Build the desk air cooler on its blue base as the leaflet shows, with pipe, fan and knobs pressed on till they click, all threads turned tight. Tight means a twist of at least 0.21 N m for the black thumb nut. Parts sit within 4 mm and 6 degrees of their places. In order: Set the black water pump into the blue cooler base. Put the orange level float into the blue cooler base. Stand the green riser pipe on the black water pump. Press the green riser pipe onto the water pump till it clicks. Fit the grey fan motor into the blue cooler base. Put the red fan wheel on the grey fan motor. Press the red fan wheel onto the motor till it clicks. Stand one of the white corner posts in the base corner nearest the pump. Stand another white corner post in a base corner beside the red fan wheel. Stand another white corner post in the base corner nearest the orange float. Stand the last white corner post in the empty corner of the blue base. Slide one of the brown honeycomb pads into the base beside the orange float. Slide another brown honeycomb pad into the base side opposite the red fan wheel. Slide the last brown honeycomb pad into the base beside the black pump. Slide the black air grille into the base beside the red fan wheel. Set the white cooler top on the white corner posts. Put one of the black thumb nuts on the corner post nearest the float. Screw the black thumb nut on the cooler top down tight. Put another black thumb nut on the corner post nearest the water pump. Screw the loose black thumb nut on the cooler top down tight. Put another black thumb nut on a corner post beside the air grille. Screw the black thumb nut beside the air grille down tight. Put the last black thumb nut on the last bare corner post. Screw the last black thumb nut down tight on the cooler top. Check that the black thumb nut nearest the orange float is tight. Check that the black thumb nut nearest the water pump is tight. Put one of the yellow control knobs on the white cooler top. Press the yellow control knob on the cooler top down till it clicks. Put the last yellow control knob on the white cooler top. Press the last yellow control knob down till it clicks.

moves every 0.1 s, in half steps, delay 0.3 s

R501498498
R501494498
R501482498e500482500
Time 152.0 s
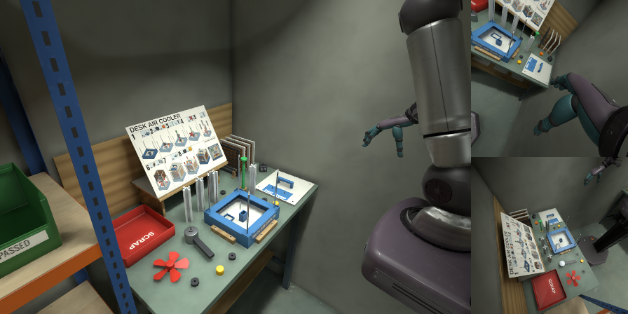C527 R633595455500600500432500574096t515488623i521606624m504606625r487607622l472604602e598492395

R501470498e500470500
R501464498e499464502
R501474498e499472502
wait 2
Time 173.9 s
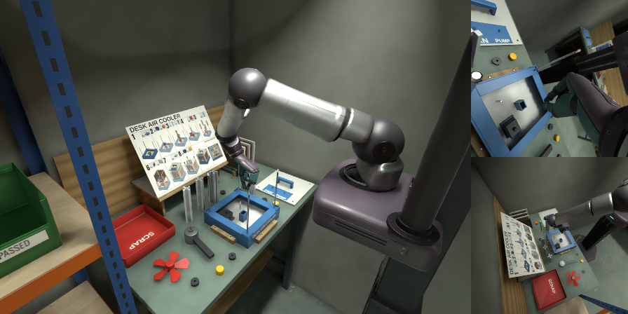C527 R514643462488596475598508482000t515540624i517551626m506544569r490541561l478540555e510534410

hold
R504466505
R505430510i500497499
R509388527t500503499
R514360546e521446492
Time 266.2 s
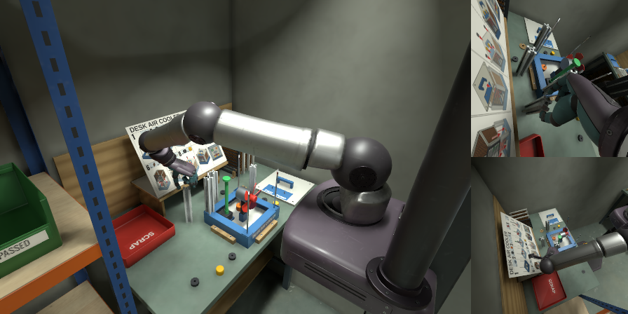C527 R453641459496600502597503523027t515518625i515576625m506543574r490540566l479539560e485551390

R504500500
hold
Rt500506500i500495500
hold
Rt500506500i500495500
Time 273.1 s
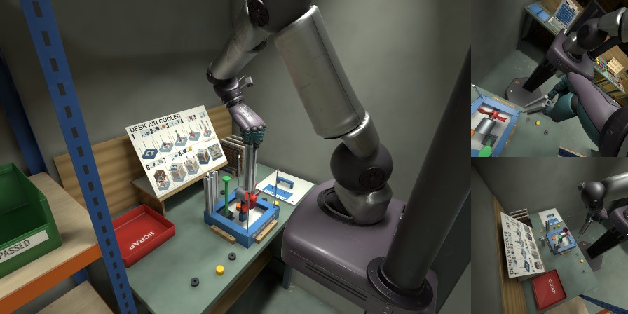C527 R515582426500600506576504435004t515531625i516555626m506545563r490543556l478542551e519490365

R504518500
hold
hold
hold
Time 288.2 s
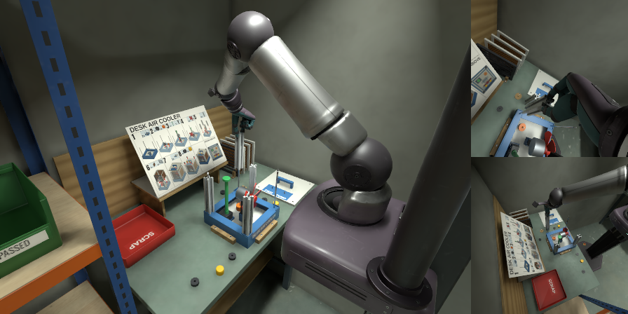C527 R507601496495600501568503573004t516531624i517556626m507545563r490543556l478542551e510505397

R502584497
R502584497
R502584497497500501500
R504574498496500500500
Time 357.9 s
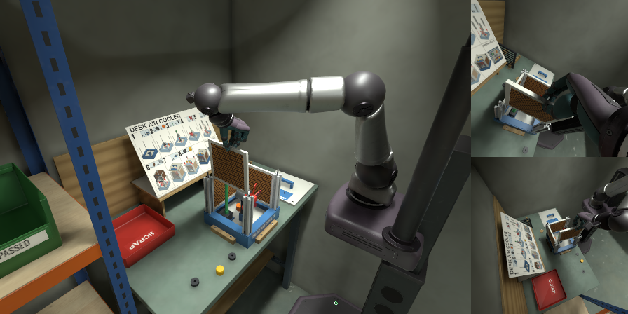C527 R498587439494598518565490576005t515535625i524555625m506555625r489543556l478542551e572533392

R504496500498496503500
hold
hold
R504498500t501515494m500494497
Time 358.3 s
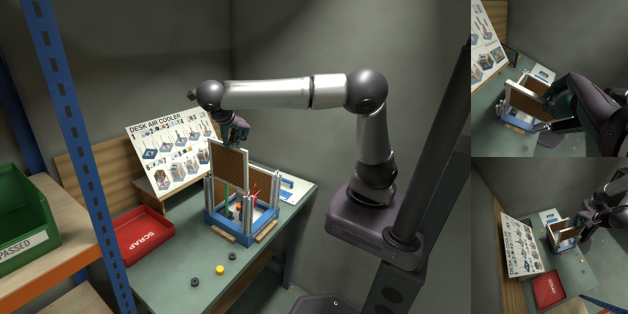C527 R498586440492598516563493577005t515535625i524555625m506555625r489543556l478542551e573532393

hold
hold
R504498500498496503500
R506500501496494507500
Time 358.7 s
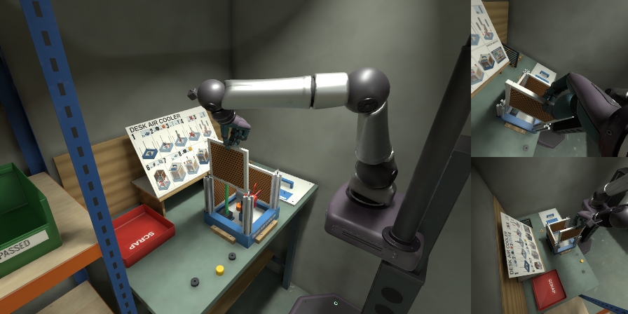C527 R498586439491598516563493578005t515535625i524555625m507555625r489543556l478542551e574531393

R506500501496494507500
R505504503
R503512502
R502522501
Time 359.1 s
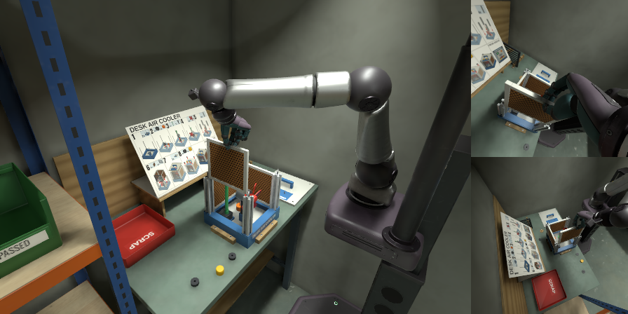C527 R498586439489598515561495579005t515535624i524555625m507556625r489543556l478542551e575530393

R503520499
hold
hold
hold
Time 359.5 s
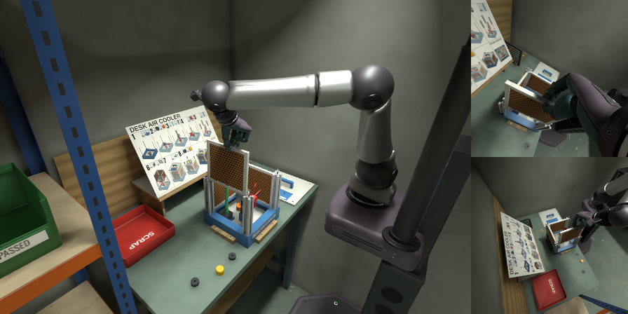C527 R498589440488598514561496579005t515535624i524555625m507556625r489543556l478542551e576529393

hold
R503486502
R503474502
R502472501497504493500
R501480503496508488500
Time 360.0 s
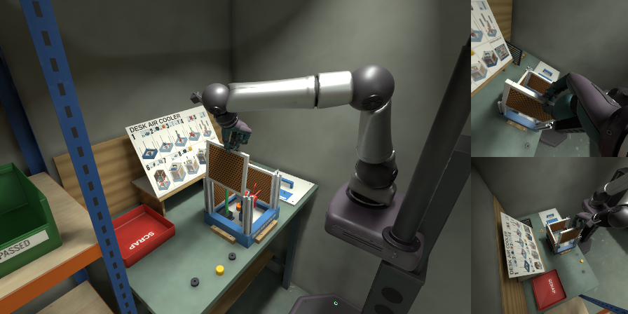C527 R498590439488598514561496579005t515535624i524555625m507556625r489543556l478542551e576530393

R500492500497508486500
hold
hold
hold
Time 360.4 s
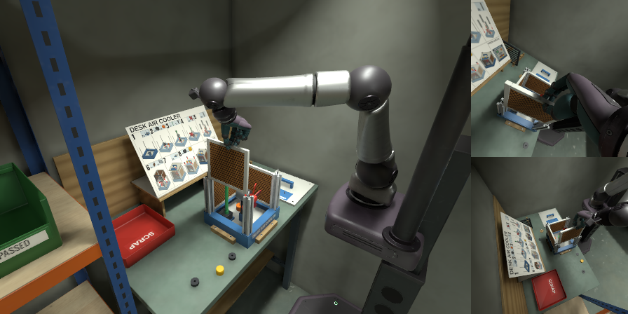C527 R498586439491599513562495578005t515535624i524555625m507556625r489543556l478542551e575530394

hold
hold
R504498500502500504500t503515495i498493498
R504498500503500507500
R506500501
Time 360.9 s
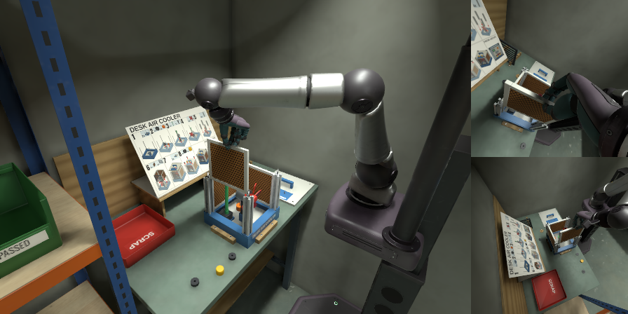C527 R498586439495599512563494577005t515535624i524555625m507556625r489543556l478542551e572532394

R506504501502500504500
R504512500
R504520500
R503520499
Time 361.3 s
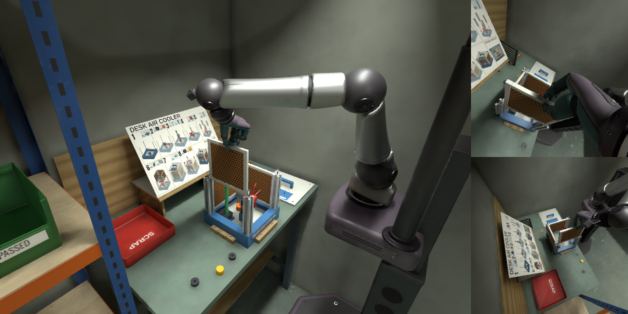C527 R498587439493599514563494577005t516535624i524556626m507556625r489543556l478542551e573531393

hold
hold
R504500500
hold
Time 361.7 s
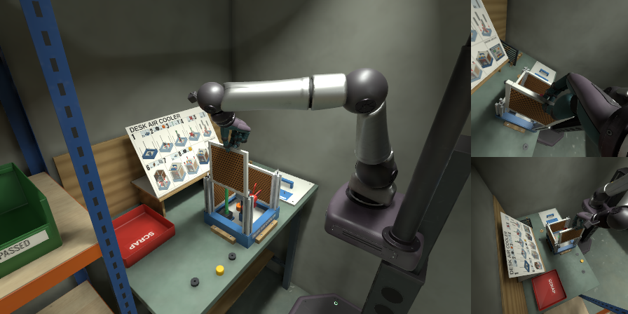C527 R498589439492599514563494577005t516535624i524556626m507555625r489543556l478542551e573531393

hold
R504490500t501515495m499494498
R503480499
R503470499
R503468502502500501500
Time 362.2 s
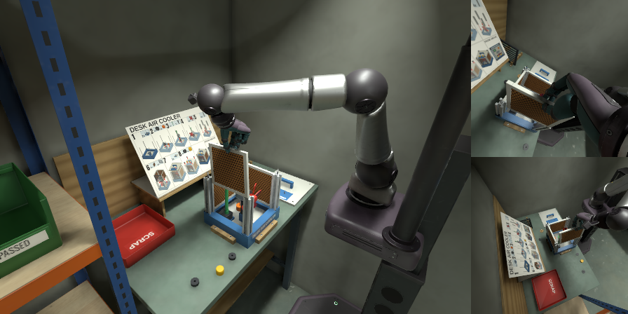C527 R498590440492599514563494577005t516535624i524556626m507555625r489543556l478542551e573531393

R504476500505496503500
R504488500509494508500
R504500498513490510500
R507504497513490510500
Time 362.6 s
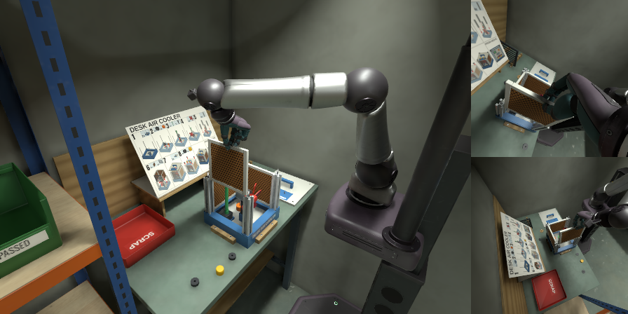C527 R498586439492599514563494577005t515535624i524556626m506556625r489543556l478542551e574531393

R505508499509492508500
R504508500506496506500
hold
R504504500
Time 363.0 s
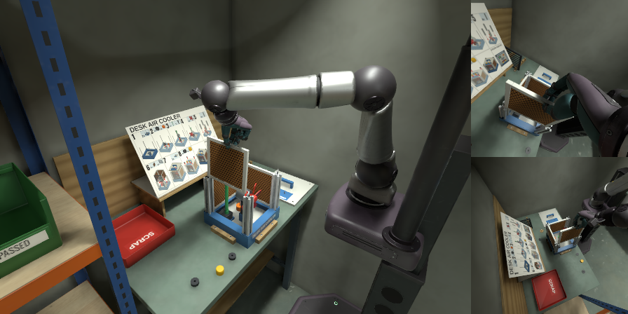C527 R498586439487597520560492580005t515535624i524556626m506556625r489543556l478542551e577530392

hold
hold
hold
R502496501
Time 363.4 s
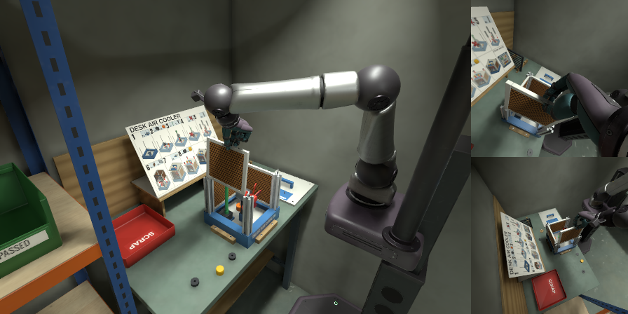C527 R498587439485597521559492580005t515535624i524556626m506556625r489543556l478542551e579529391

R502494501
R502492501500502496500
R500494500499506490500
R500500500
R500506500500504493500
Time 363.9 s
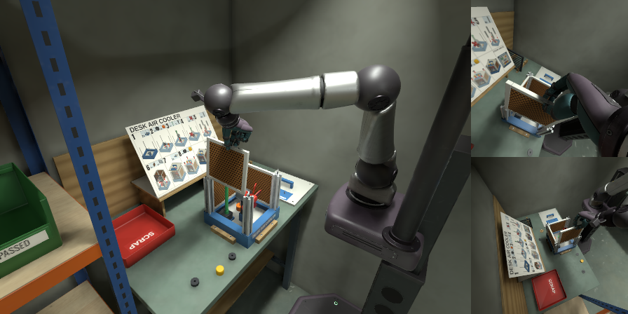C527 R498587439485597521559492580005t515535624i524556626m506556625r489543556l478542551e579529391

R503516499
R504522500t500515495
hold
R504512500
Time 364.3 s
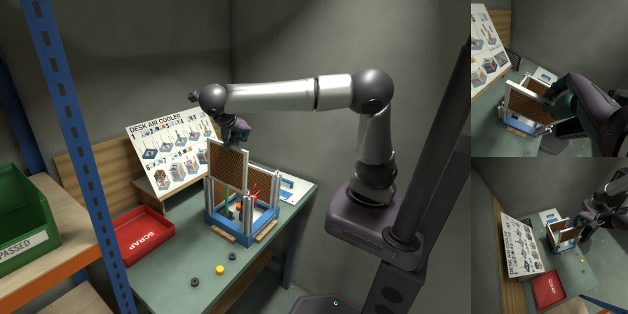C527 R498587439490597521561489579005t515535624i524556626m506556625r489543556l478542551e576531391

hold
hold
hold
hold
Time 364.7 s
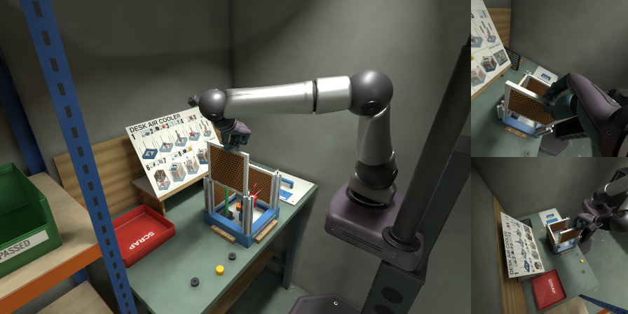C527 R498590439490597522561489579005t515536624i524556626m506556626r489543556l478542551e575532390

R503526502
R502556501
R502582501
R502594501500502500500
R503596502
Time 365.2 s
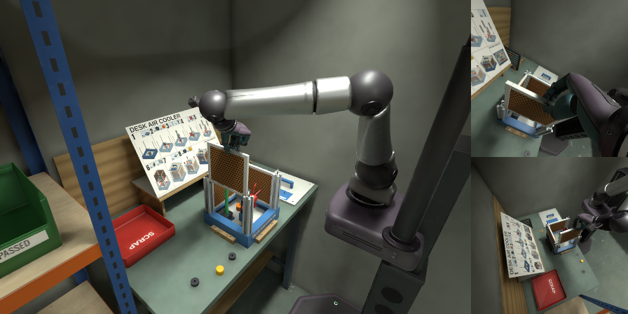C527 R498591439490597521561489579005t515536624i524556626m506556626r489543556l478542551e575532390

R503596502
R504598500
R504598500497502501500
R504596500
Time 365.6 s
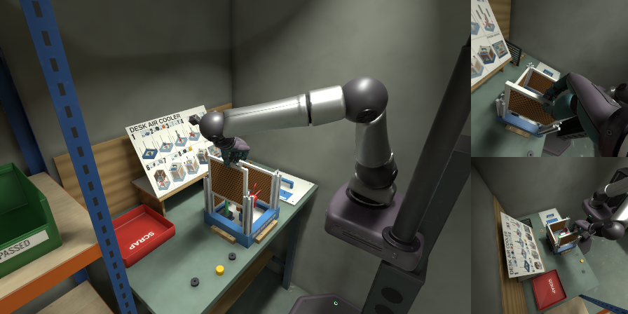C527 R498605439491597522561488578005t515536624i524556626m506556626r489543556l478542551e572535388

R504594500
R504574500
R504550500
R504532500
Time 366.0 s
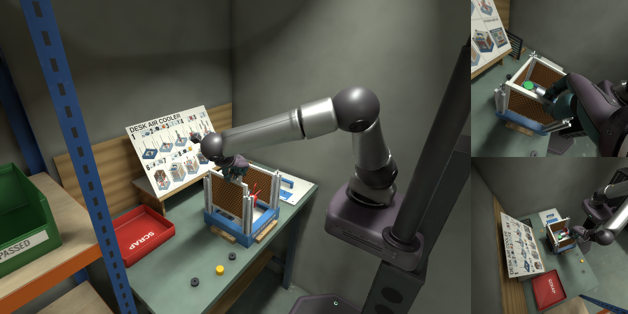C527 R498620439491597521562489578005t515536624i524556626m506556626r489543556l478542551e568540386

R502520501
R502512501
R502506501
hold
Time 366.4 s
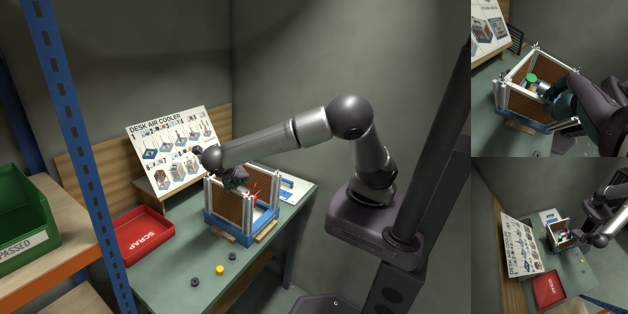C527 R498629439491597521562489578005t515536624i524556626m506556626r489543556l478542551e565543384

hold
Rt501507498i499496499m500497499
Rt500499500i500499500m500499500
Rt500498500i500502500m500502500
Rt500496500i500504500m500504500
Rt500493500i500511500m500510500r500499502l500499501
Rt500494500i500509500m500508500r500498504l501498505
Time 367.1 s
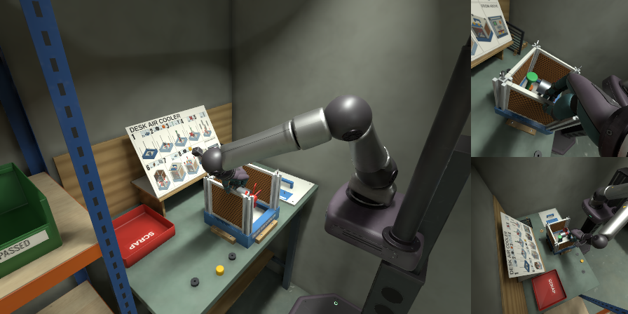C527 R498630439491597521562489578007t515535624i524556626m506556626r489543556l478542551e564544384

Rt500498500i500505499r500499503l501499504
Ri500500499r500499506l501498504
R503488499l501499504
R503470499r500499505l500499504
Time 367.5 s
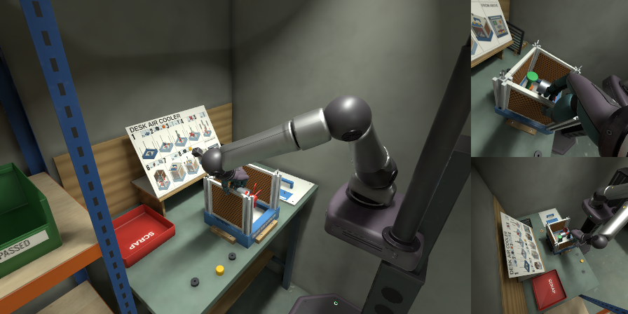C527 R498630439491597521562489578022t515528624i524565626m506564626r490542558l478540552e564544384

R503454499r500500502
R503446502r500500502
R503454502
R503468502l501500501
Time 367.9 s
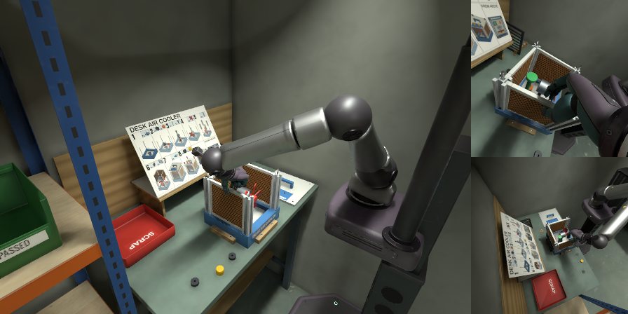C527 R498629439491597521562489578022t515528624i524565625m506566626r490540564l479539558e564544384

hold
hold
hold
hold
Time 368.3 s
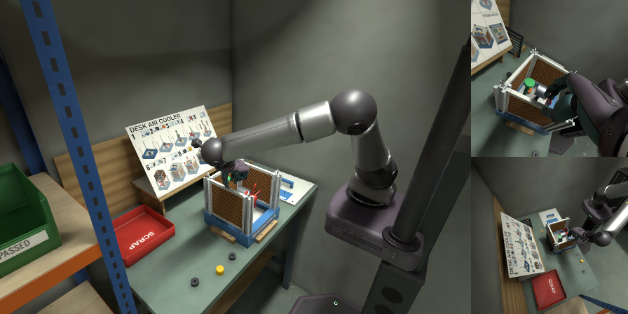C527 R498622440491597520562490578022t515528624i524565625m506566626r490540566l478539559e566541385

hold
R503492499e500500493
R503480499e500488493
R503464499e499470495
R503448499e499454497
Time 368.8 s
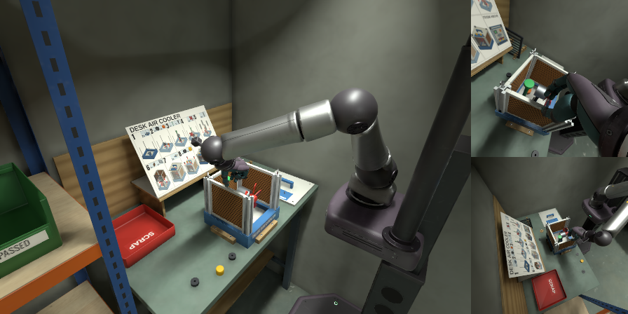C527 R498621440491597521562489578022t515528624i524565625m506566626r490540566l479539560e567540385

R504432500e502442501
R504428500e502440501
R504434500e500442500
R502440501e498444499
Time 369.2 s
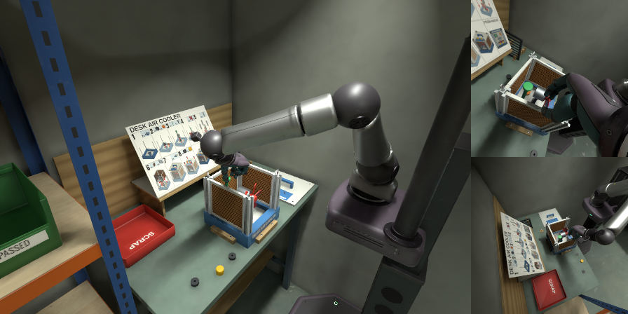C527 R498616439491597521562489578022t515528624i524565625m506566626r490540566l479539560e567537385

R502442501e498444499
R502440501e498444499
R504440500e498442499
R504438500e498440499
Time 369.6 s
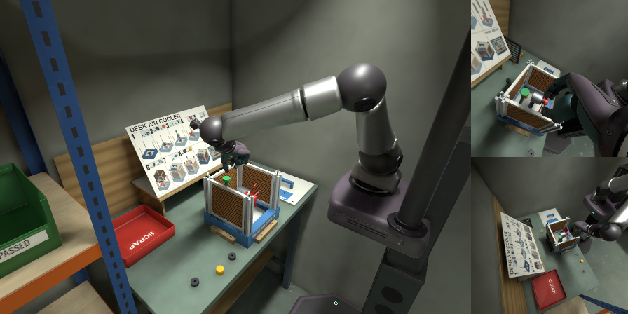C527 R498606439491597521562489578022t515528624i524565625m506566626r490540566l479539560e567528385

R504438500e498440499
R503438499e498440499
R502438501e498440499
R502440501e498440499
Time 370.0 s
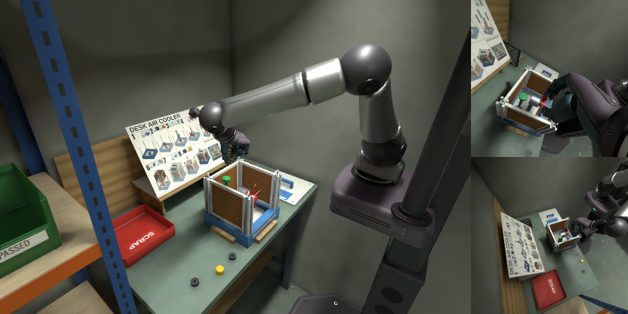C527 R498597439491597521562489578022t515528624i524565625m506566626r490540566l479539560e567519385

R503446502e495444497
R504460500e495454497
R504476500
hold
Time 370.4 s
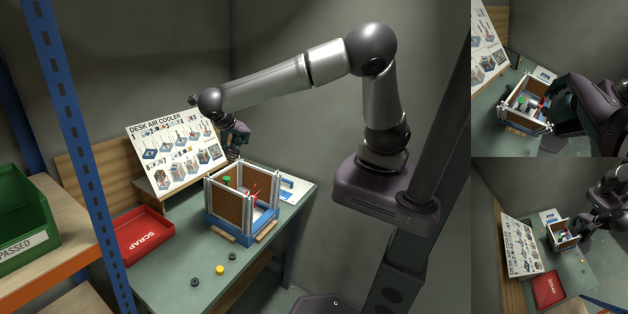C527 R498588439491597521562489578022t515528624i524565625m506566626r490540566l479539560e567510385

hold
hold
hold
B500504500
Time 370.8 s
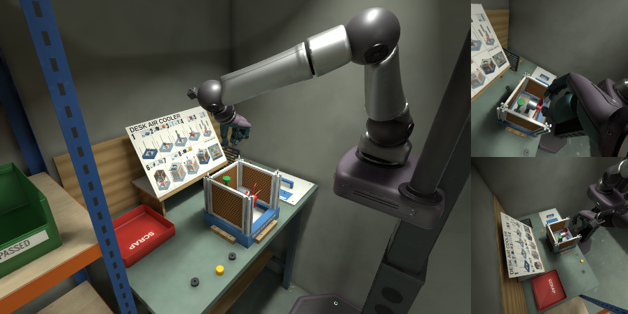C527 R498585439491597521562489578022t515528624i524565625m506566626r490540566l479539560e567504384

B500514500
B500528500
B501541501
B501550501
B501554501
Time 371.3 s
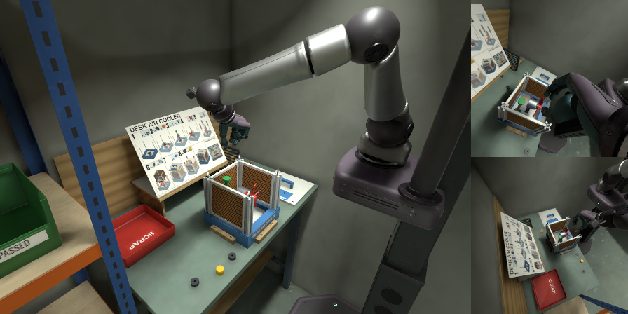C527 R497584438491597520562490578022t515528624i524565625m506566626r490540566l479539560e566504383

B500553500
B500546501
B500536501
B501523501
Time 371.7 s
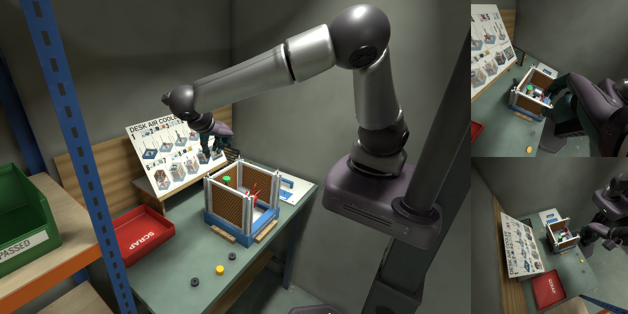C527 R483585420491597521562489578022t515528624i524565625m506566626r490540566l479539560e554504368

hold
hold
hold
hold
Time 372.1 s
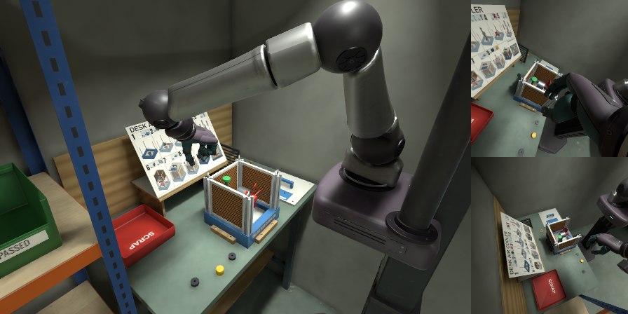C527 R474584410491597521562489578022t515528624i524565625m506566626r490540566l479539560e544503356

hold
hold
hold
hold
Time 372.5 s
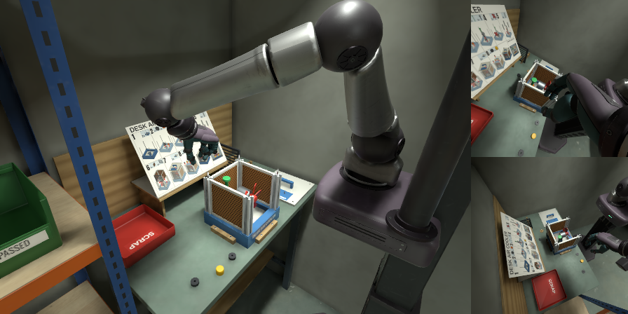C527 R475584411491597520562490578022t515528624i524565625m506566626r490540566l479539560e544504356

R504494505
R507472519
R509450543
R516442585
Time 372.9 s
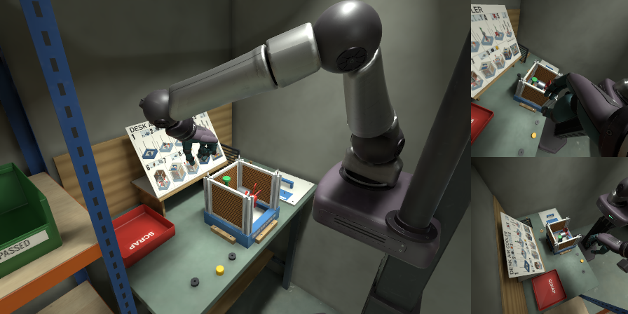C527 R475584410491597521562489578022t515528624i524565625m506566626r490540566l479539560e544504356

R522450628
R527470659
R528490674
R530508678500500500500
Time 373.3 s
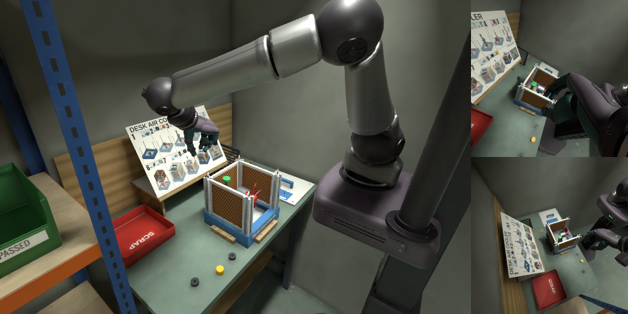C527 R476578417491597520562490578022t515528624i524565625m506566626r490540566l479539560e545501358

R530520678
R530532678498500499500
R531540676
R531548676
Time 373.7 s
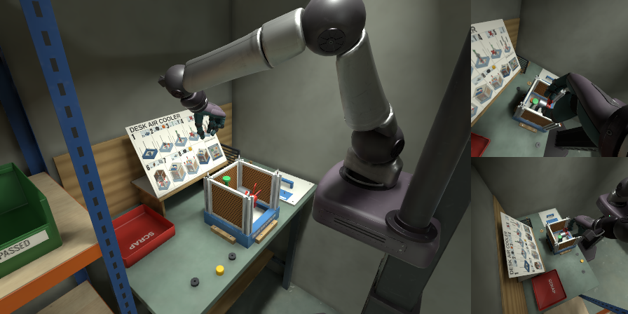C527 R479577443491598520562490578022t515528624i524565625m506566626r490540566l479539560e542498367

R530554673
R530562670
R529566668
R529572668499500502500
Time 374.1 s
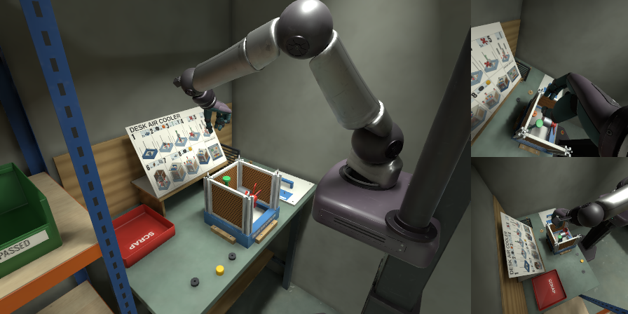C527 R483583469492598519562490578022t515528624i524565625m506566626r490540566l479539560e534501379

R527574667
R527576667
R528576665
R528578665
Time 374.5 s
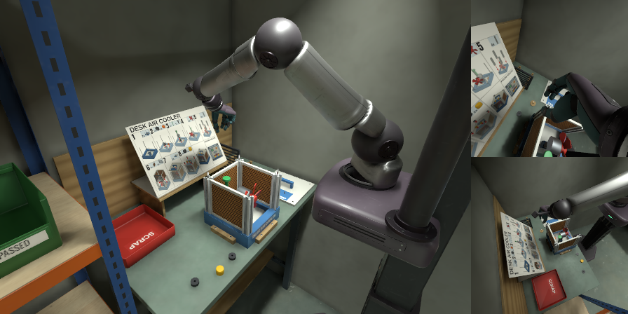C527 R487593495492598519562490578022t515528624i524565625m506566626r490540566l479539560e525508394

R528578665500500500500
R528582662
R527586659
R525596651
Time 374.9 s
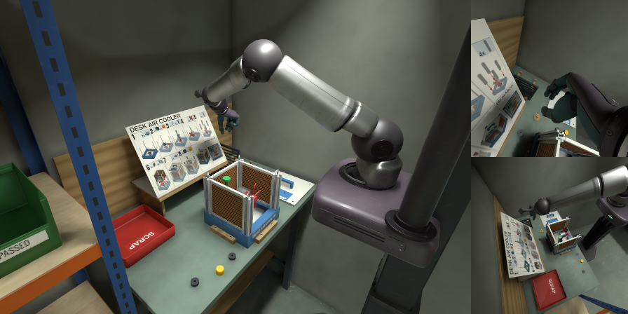C527 R491604520492598518562491578022t515528624i524565625m506566626r490540566l479539560e519518413

R523604638499500502500
R516608604
R512602568
R506574532
